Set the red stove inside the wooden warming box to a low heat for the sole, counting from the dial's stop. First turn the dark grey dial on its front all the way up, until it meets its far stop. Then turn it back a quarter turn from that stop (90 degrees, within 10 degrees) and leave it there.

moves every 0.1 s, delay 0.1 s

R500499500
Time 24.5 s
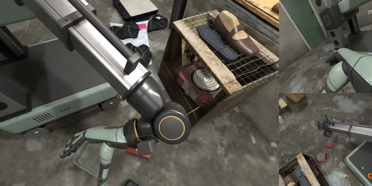C559 R466591253449551431419500559096t515488623i521606624m504606625r487607622e498560289

hold
Ri501500500r500489501
Ri502500500m501500500r500458494
Rm502500500r502437467
Rm502500500r503451448
Ri501500500r502480459
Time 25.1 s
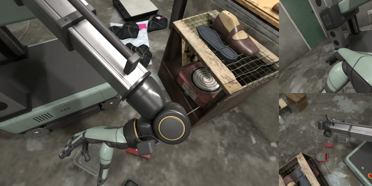C559 R466591253449551431419500559096t515488623i523606624m506606625r489542589e498560289

Rr501497481
Rr500499493
Ri500498501r500500495
R504493503496497499500t500504501i500493501m500496500
R510482506490492497500t500507501i500490501m500493500
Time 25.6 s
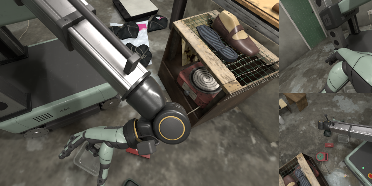C559 R466591253449550430419500559096t515489623i524602625m506605625r490540567e498560290

R518472509484485494500t500509501i500489500m500490500
R524466512479480492500t500510501i500490500m500490500
R528466514476476491500t500510500i500490500m500489500
R530469515475473490500t500511500i500490500m500489500
R532472516476472489500t500510500i500490500m500489500
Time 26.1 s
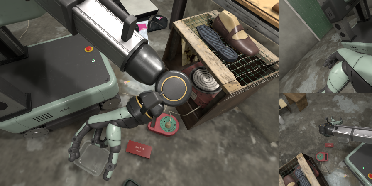C559 R476579257474533409408521534066t515505625i524584626m506588625r490540567e496552308

R533475516477471489500t500510500i500490500m500490500
R534478517479470488500t500510500i500495500m500490500
R535480517480469487500t500510500i500495500m500495500
R536483518482468487500t500503500i500496500m500495500
R536485518484467487500t500503500m500496500
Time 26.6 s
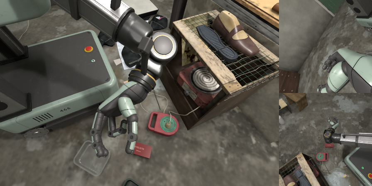C559 R490569263516505401409540487041t515519625i524573626m506576625r490540567e488550328

R537487519487466487500t500504499i500497499m500497499
R537490521489465487500t501515497i499493498m500493498r500500497
R537492523493464487500t500501500i500501500m500499500r500501500
R537495525496463487500m500501501
R537498527499462488500r500500501
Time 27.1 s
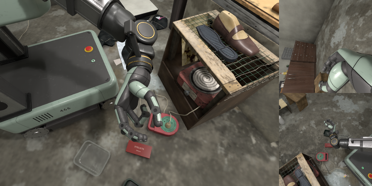C559 R507564271558485420434550444032t515524624i523571625m506571625r490541566e477551339

R537501530502462490500
R535505533506462492500
R534507537510463494500
R531510540513464498500
R529512544516465501500
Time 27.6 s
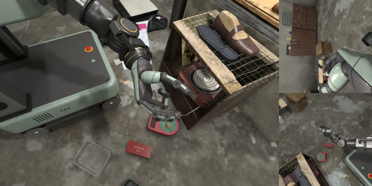C559 R522565286587481455475561425036t515521624i523572625m506572625r490540566e466550342

R525515548518466505500
R523517551520467508500
R518516548518471510500
R513514540515478510500
R509511532511484511500
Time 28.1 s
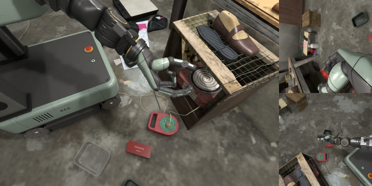C559 R531572306600495492498577436036t515521624i523572625m506572625r490540566e462545342

R507510527509488511500
R506510526508489511500
R508512535510487515500
R510516547512484520500
R510520558512483527500
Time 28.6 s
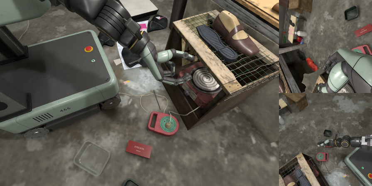C559 R534577320599513510495584447036t515521624i523572625m506572625r490540566e464540343

R509522563510483531500
R508520561507486532500
R507518554504489530500
R505512539502493522500
hold
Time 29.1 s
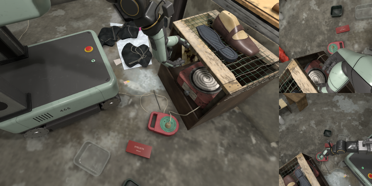C559 R536586341585544528472583452036t515521624i523572625m506572625r490540566e475535350

R501503510
hold
hold
R501500501500499500500
hold
hold
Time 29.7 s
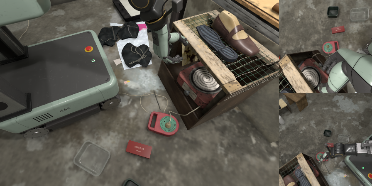C559 R536587345581551530467581452036t515521624i523572625m506572625r490540566e479534353

R500499500
R500501500
R500505500e500505500
R500510500e501510501
R500516500e501516501
R500522500e500522500
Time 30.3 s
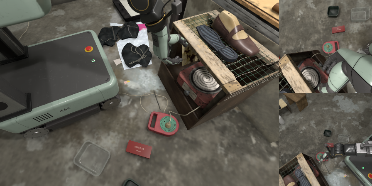C559 R536590345581551531467581452036t515521624i523572625m506572625r490540566e479536353

R501527500e501527500
R501533500e501532500
R500532500e501531500
R500531500e500531501
R500529500e500529501
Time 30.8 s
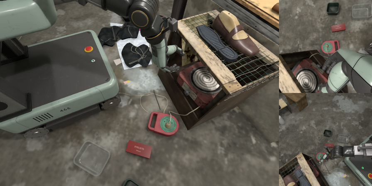C559 R536602345581550531468581452036t515521624i523572625m506572625r490540566e479548353

R500526500e500526501
R500523500e501523500
R500524500e500525501
R500528500e501528501
R500529500e501529501
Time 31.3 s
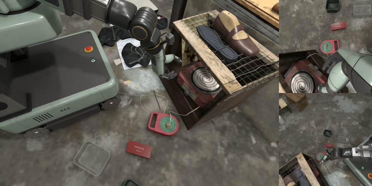C559 R536612345581550531468581452036t515521624i523572625m506572625r490540566e479558353

R500530501e500530501
R500528500e500528501
R500526500e501526501
R501526500e501527500
R501528500e501529501
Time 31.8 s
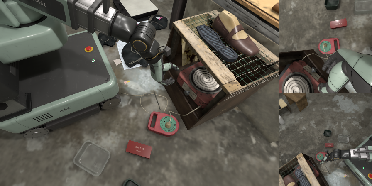C559 R536622345581550531468581452036t515521624i523572625m506572625r490540566e479567353

R501529500e501530501
R500530500e501530500
R500531500e500531501
R500527500e499528500
R500527500e500527501
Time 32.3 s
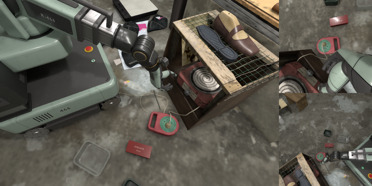C559 R536635345581550531468581452036t515521624i523572625m506572625r490540566e480581353

R500525500e501525500
R500527500e501527500
R500529500e501529500
R500530500e501530500
R500529500e500530500
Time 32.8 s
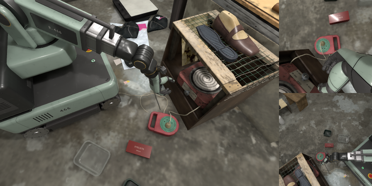C559 R536646345581550531468581452036t515521624i523572625m506572625r490540566e479592353

R500525500e500526501
R500520500e500521501
R500514500e500515501
hold
hold
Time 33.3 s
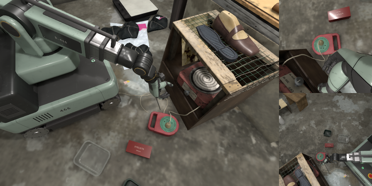C559 R536653345581551531468581452036t515521624i523572625m506572625r490540566e479600353

hold
hold
R512502494498498493500
R525504488496495486500
R534507485494493480500
R537508486493492478500
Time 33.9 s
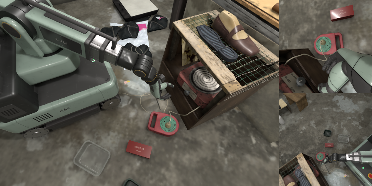C559 R540654343584544532476583449036t515521624i523572625m506572625r490540566e481604351

R535507491493492477500
R533507496493492476500
R529507501494492476500
R524506503494493477500
R518505503495496484500
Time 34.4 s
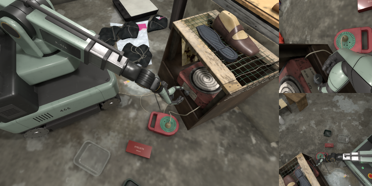C559 R553656341589522539505581442036t515521624i523572625m506572625r490540566e483614348

R513504503
R508502503498500496500
R505501502
hold
hold
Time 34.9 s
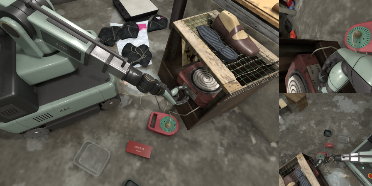C559 R558657343590511541519577439036t515521624i523572625m506572625r490540566e485621349

hold
Rt500503500i500499500m500498500
Rt500506500i500495500m500495500
Rt500509500i500492500m500492500
Rt500510500i500490500m500490500
Rt500499500i500495500m500495500
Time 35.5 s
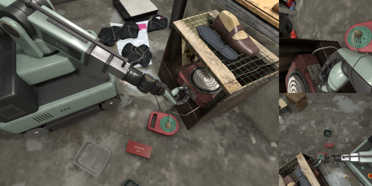C559 R559657343590511541519577439024t515527625i524567626m506566626r490540566e485621348

R500499500501499501500t500506498i500498499m500498498
R500499501504499502500t502518494i499493497m500494496r500500497
R500499500508500504500t503528490i498488496m500489495
R500499500514500507500t503527490i498486496m500487495r500500497
R500499499518500510500t503527490i498485495m499486494r500500497
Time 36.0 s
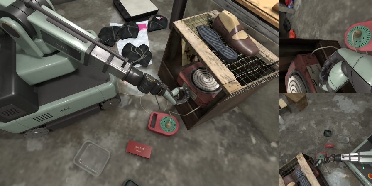C559 R559657343590511542517580443021t514529624i524566625m506565625r490540563e486620347

R499499499522500513500t504527490
R499499499523500514500t506527490r500500497
R499500500524500514500t508527490i497487496r500501497
R499500500524500514500
R499500499524499513500
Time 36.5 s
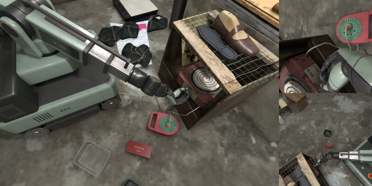C559 R559657343588513545504593465020t511530624i525565625m505565625r490540559e490616341

R500499499524499513500m500488495r500501498
R500499498524499513500
R500499498524500513500
R500499498524500513500i497486495r500501499
R500500498524500513500
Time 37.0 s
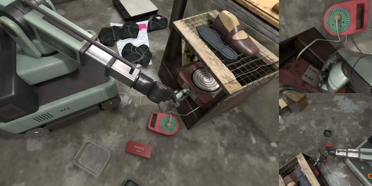C559 R559657343585514550484599499020t515529624i525565625m505563624r490542556e497614330

R500500498524500513500
R500500499524500513500
R500500498524500513500
R501500498524500513500m501490496
R501500498524499513500
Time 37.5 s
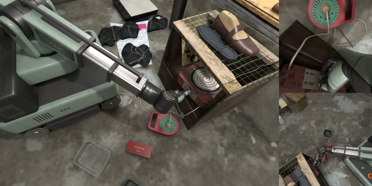C559 R559656343583513554467589530020t515529624i524565625m505563624r490543556e504616320

R500500498525499513500
R500500499525500513500
R500500499525500513500t509528490m499488495
R500500499524500513500
R500500499524500513500t510528489
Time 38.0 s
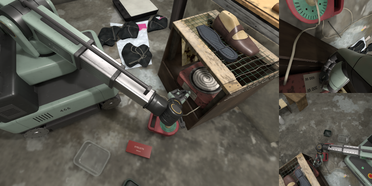C559 R559656342581510558452568555020t513529624i524565625m506564625r490543556e510622311

R500501499524500513500
R500501499524500513500
R500502498524500513500
R500502499524500514500
R500502499524500514500
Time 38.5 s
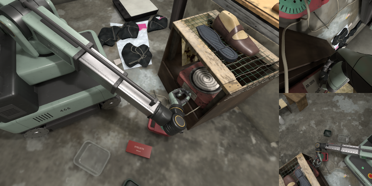C559 R559656342579506561442538572020t516529624i524565625m505563624r490543556e515631305

R500502499524501513500
R500503499521501511500t502528489i498485495m500491496
R500503499516501509500
R500502499510500506500
hold
